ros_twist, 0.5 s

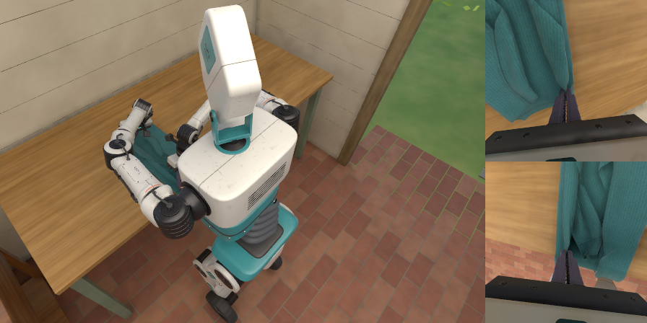R 313 56 31, 1 29 -96, -3 -96 -29, 3. L 663 67 34, 40 26 -88, 3 96 29, 4. Base. Camera -301 388 1053, 39 -46 -79, -74 -67 2

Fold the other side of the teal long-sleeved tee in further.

right_twist: {linear: {x: 0.000, y: -0.002, z: -0.009}, angular: {x: 0.00, y: 0.00, z: 0.00}}
right_gripper: {position: 0.001}
left_twist: {linear: {x: -0.001, y: -0.002, z: -0.007}, angular: {x: 0.00, y: 0.00, z: 0.00}}
left_gripper: {position: 0.002}
cmd_vel: {linear: {x: 0.000, y: 0.000}, angular: {z: 0.000}}
